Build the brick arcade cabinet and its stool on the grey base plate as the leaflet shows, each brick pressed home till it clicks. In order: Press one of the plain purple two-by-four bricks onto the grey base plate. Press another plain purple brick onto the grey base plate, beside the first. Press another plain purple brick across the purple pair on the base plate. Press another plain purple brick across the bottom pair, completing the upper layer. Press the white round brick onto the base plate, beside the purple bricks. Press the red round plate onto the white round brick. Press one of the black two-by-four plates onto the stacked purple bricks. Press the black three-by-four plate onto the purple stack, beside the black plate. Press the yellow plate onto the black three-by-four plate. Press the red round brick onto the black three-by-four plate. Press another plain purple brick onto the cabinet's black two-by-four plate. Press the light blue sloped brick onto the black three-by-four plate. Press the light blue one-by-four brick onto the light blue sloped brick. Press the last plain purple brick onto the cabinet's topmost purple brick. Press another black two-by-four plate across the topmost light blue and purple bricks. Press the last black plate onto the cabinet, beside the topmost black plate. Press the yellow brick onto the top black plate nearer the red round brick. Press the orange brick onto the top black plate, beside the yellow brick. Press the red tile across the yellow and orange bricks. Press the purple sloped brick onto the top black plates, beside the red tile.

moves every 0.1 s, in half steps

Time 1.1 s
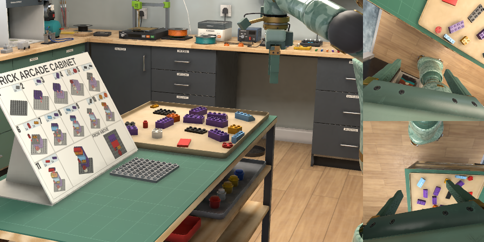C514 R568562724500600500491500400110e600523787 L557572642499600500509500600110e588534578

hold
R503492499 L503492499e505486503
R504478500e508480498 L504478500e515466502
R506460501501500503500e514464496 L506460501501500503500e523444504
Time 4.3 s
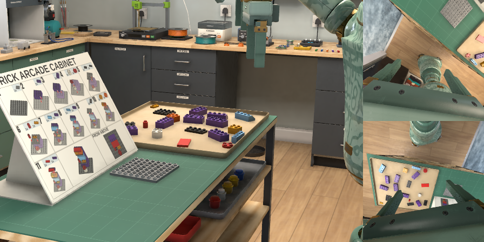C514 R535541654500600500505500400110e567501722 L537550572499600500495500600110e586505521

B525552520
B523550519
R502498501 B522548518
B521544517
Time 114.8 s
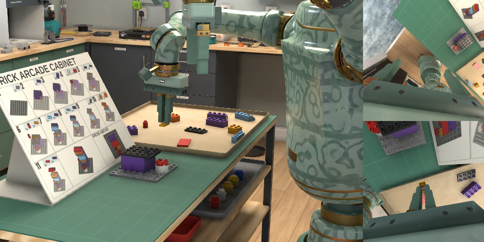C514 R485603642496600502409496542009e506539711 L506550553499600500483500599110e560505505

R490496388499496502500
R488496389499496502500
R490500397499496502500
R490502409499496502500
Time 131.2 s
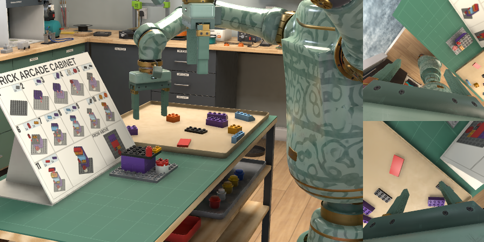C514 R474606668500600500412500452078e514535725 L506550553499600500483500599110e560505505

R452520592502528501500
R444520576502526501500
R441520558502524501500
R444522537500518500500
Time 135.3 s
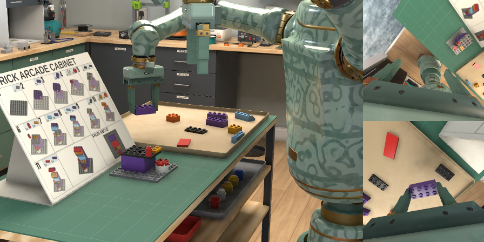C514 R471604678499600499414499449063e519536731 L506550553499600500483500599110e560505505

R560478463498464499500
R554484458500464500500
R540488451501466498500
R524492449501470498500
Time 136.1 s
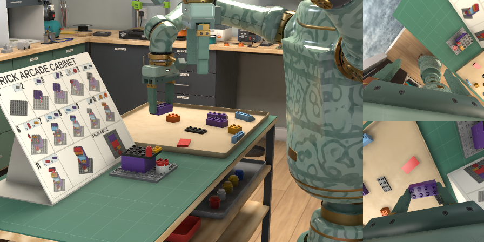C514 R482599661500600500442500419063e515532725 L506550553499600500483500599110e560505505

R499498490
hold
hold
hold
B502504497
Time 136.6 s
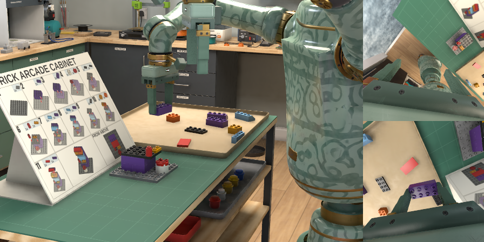C514 R482599660500600499443500418063e514532724 L506550553499600500483500599110e560505505

B506512492
B509521486
B513529481
B517536476
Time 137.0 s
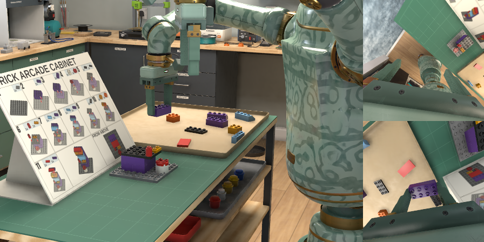C514 R481599656500600499440500420063e516532719 L501550548499600500487500599110e553505498

B520543472
B522548468
B525552465
B526556463
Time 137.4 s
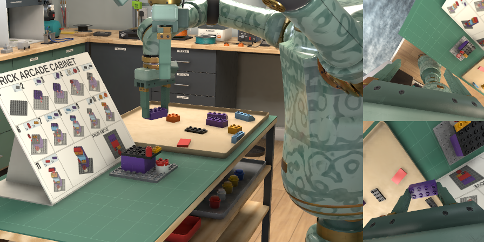C514 R479599646500600499433500426063e518532706 L488550537499600500496500600110e536505482

B527557462
B527557462
B526556463
B525554465
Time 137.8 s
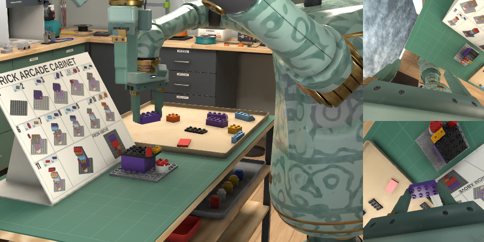C514 R474599635500600499425500434063e520532689 L471550525499600500508500600110e513505466

B523549468
B520543471
B518538475
B514530480
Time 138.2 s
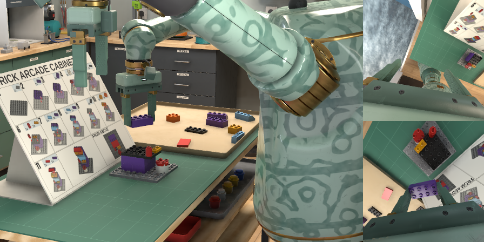C514 R470599626500600499419500441063e521532677 L457550517499600500516500599110e493505454

B510522486
B506513492
hold
hold
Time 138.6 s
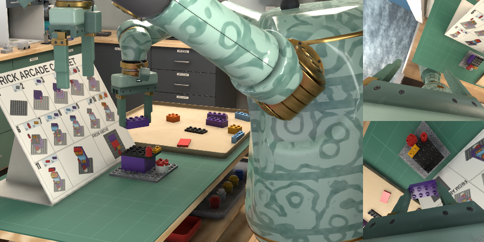C514 R468599623500600499418500443063e520532672 L452551515499600500519500598110e486505451

hold
hold
R506498494500496500500
R513496489500492500500
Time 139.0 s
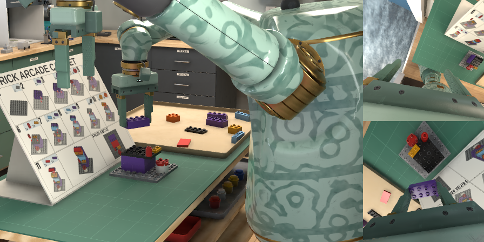C514 R468599623500600499418500442063e520532673 L452551515499600500519500598110e486505451

R521492484500486500500
R524492479500478500500
R523490472500470500500
R521490464500466500500
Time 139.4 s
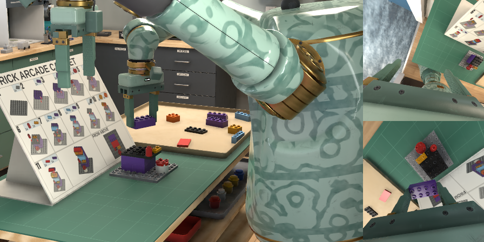C514 R473598619500600500428500430063e520531672 L452550515499600500519500598110e487505451

R510494459500464500500
R496502459498464499500
R483508465498466499500
R477512473500470500500
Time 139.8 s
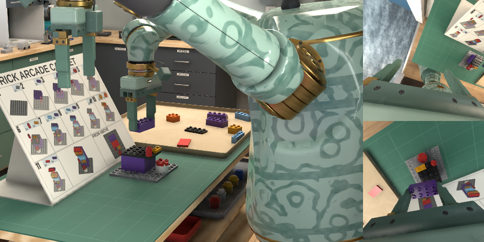C514 R472598611501600499449500414063e515530668 L452550515499600500519500598110e487505451

R477514480500476500500
R481514485500482500500
R487514490499488502500
R492514493499494502500
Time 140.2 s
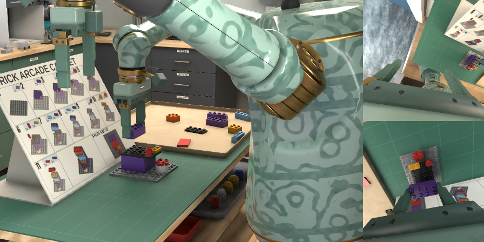C514 R468601607501600499462500407063e510531664 L452550515499600500519500598110e487505451

hold
R500504500
R502500501
hold
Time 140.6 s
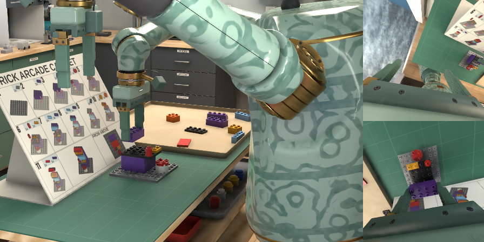C514 R468603607501600499463499407063e510532664 L452550515499600500519500598110e487505451

hold
hold
R500504500502500501500
R497512501
R500516500
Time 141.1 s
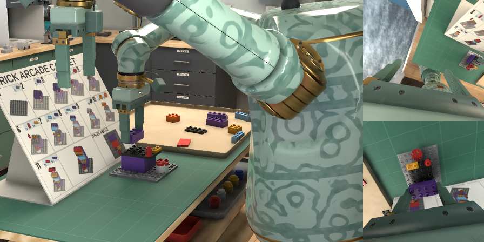C514 R467604607500600500463500407063e509532663 L452550515499600500519500598110e487505451

R500518500
R502518501
R502518501
R501514498
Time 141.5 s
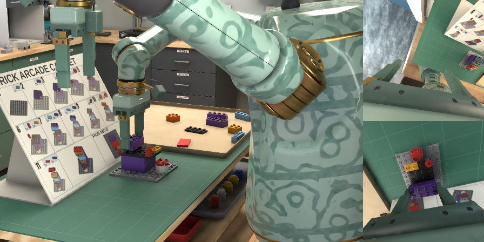C514 R467608607500600500463500407063e509534663 L452550515499600500519500598110e487505451

R501508498
R500504500
R502504501
hold
hold
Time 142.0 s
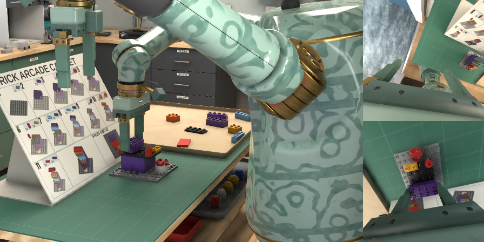C514 R467609607500600500463500407063e508535663 L452550515499600500519500598110e487505451

R501510498
R501520498
R503526499
R503534499
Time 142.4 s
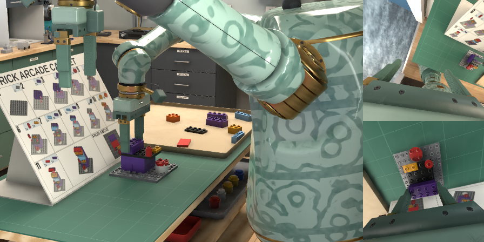C514 R467610607499600500463500407063e508536663 L453550515499600500519500598110e486505451

R503530499
R503528499
R503516499
R503504499
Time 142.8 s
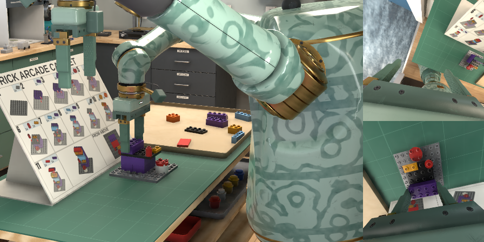C514 R467610607500600500463500407063e508536663 L453551515499600500519500598110e486505451

R503502499
hold
hold
hold
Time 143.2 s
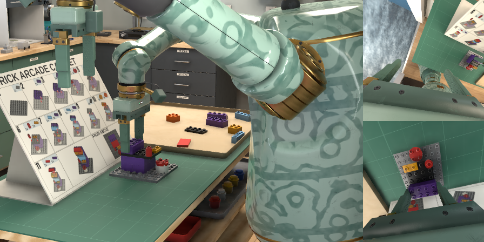C514 R467610607500600500463500407063e508536663 L453550515499600500519500598110e487505451

R500502500498500499510
R500502500498500499508
hold
hold
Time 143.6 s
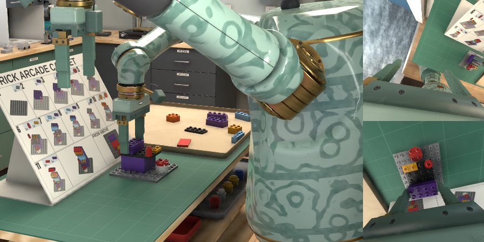C514 R467611607500600499463499407071e508536663 L452550515499600500519500598110e487505451

R503496499
R503484499
R502470501
R508458509500504500500
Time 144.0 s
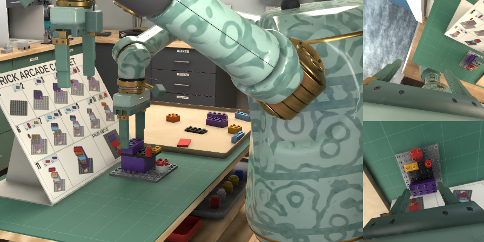C514 R467606607500600499462499407071e509534664 L452550515499600500519500598110e487505451

R518454524500510500500
R535464548500520500500
R550478566501532498507
R558490575501538498500
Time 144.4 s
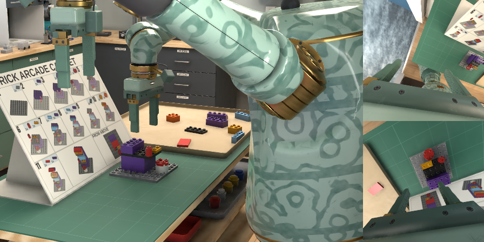C514 R476600618500600499447499415078e519531672 L452550515499600500519500598110e487505451

R557498577500538500500
R557500577500538500500
R557500577503538499500
R556502579501538498500
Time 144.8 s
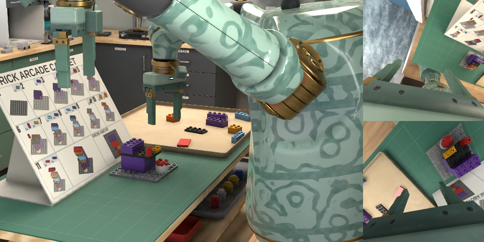C514 R487600635499600499425499433078e538534682 L452550515499600500519500598110e487505451

R556506579501538498500
R555508580501538498500
R555508580501538498500
R555510580503538499500
